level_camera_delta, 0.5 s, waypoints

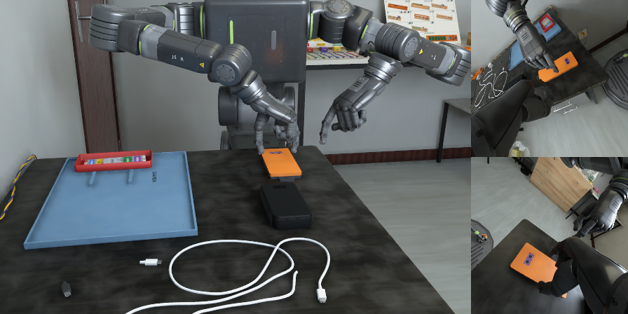R 92 371 1056, -1 100 0, 100 0 10, 39, tips 15 10 124, 15 84 125, 6 43 74, -10 40 66, -21 39 59. L 255 340 1038, 11 99 3, 96 -11 27, 0, tips 33 -77 94, 29 -110 121, 6 -41 64, -10 -37 59, -22 -37 55. Base. Camera 1161, 0 35 94, 100 1 0

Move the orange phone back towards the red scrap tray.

R506501500500500500501t500500500i500500500m500500500r500499500l500500500 L499500500t500500500i500500500m500500500r500500501l500500500 B500500500
